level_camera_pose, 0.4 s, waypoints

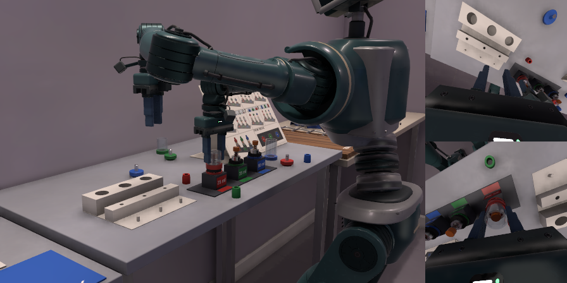R 6 314 1179, 1 100 0, -74 1 -68, 41. L -149 189 1072, 0 100 0, 38 0 93, 31. Base. Camera 406, 0 22 98, 100 0 0
R501578545501600500426501432041 L463547518500600500538500593031 B500500500

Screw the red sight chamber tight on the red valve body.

R501578544500600500413499450031
